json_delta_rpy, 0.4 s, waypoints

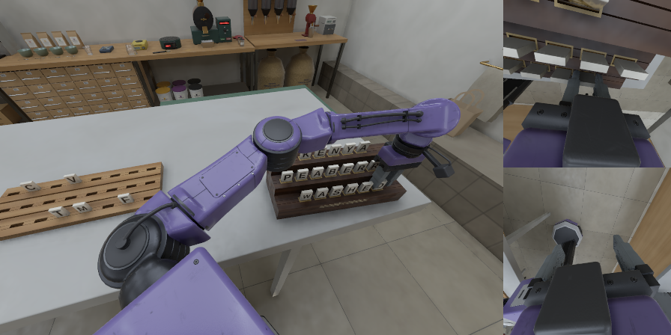R 430 -520 1385, 0 0 -100, -17 -99 0, 94. L 627 39 1131, 0 0 -100, 82 -57 0, 29. Base. Head 45 46. Camera 107 57 1557, 49 49 -72, 71 -71 0

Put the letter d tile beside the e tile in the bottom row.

{"right": {"position": {"x": 0.4, "y": 0.2, "z": 0.1}}, "left": {"position": {"x": 0.2, "y": -0.2, "z": -0.1}, "rotation": {"roll": 0.1, "pitch": -0.1, "yaw": 0.0}, "grip": 0.46}, "head": {"pan": -0.2, "tilt": -0.1}}
